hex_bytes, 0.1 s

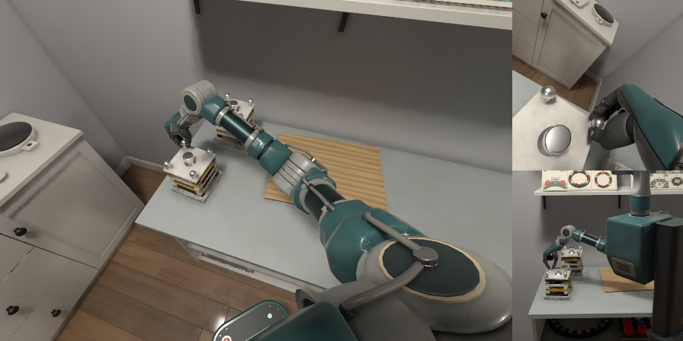R -243 526 497, 1 100 0, -93 1 38, 8, tips 14 35 124, 22 58 127, 4 58 127, -10 40 66, -21 39 60. Base. Head -26 54. Camera 673, 0 81 59, 100 0 0

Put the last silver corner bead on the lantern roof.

7FF7FA7B2800800800FFF800800800800800800800800800800800800800800800800800800800800
